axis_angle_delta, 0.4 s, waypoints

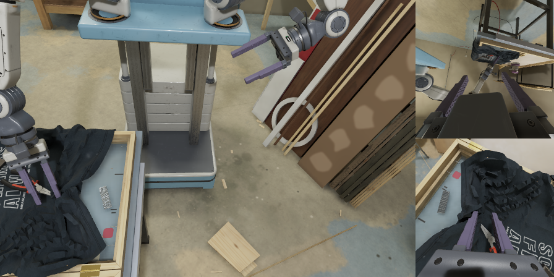R 825 -292 51, 46 21 -86, 41 -91 0, 32. L 582 194 275, 17 -88 -45, 94 28 -20, 80. Camera 1173 7 702, -63 13 -77, 9 99 10

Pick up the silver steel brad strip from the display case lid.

right position: -0.6 3.3 3.6; rotation: -0.39 0.92 -0.07 9.5
left position: 0.0 0.0 0.0
